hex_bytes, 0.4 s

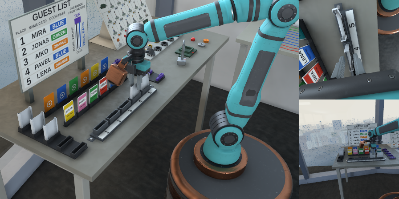R -16 805 1268, 0 100 0, 87 0 -50, 24. Camera 1666, 3 57 82, 100 -6 0

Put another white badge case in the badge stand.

7F77FA72E800800800C79
